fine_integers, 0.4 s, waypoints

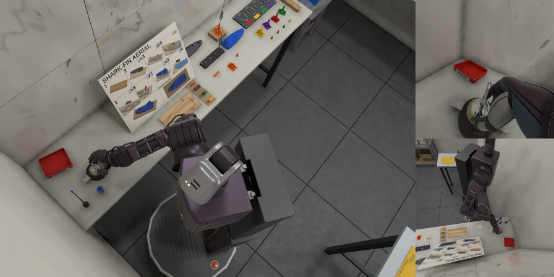R 392 -296 44, 37 24 -90, 54 -84 0, 21, tips 12 15 104, 13 61 105, 5 36 60, -8 34 53, -18 33 49. Base. Camera 206 175 1389, -20 -34 -92, -96 25 12
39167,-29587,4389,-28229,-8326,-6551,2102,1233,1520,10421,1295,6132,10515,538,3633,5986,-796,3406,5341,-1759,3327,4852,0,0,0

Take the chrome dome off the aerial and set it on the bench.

39186,-29599,6070,-28223,-8321,-6556,619,1346,2530,10317,1327,5261,10402,539,3638,5550,-793,3402,5062,-1769,3332,4562,2,-4,-1
